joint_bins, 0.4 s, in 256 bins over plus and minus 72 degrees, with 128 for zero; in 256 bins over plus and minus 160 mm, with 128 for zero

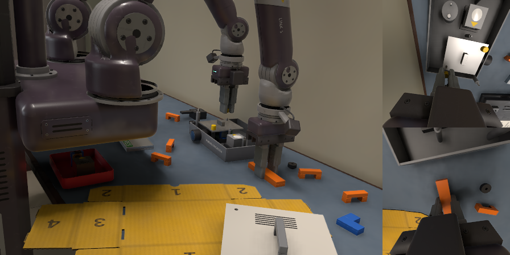R joints 4 21 47 97 0 15 -88, 386 -212 13, 1 0 -100, 99 -10 1, 23. L joints -18 30 30 84 -1 36 -78, 464 63 79, 0 1 -100, -100 10 0, 12. Torso joints 582. Base. Camera -164 -791 360, 49 82 -31, 87 -50 6

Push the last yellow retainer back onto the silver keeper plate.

128 128 128 128 128 128 128 0 127 130 129 127 129 127 129 0 128 128 128 128
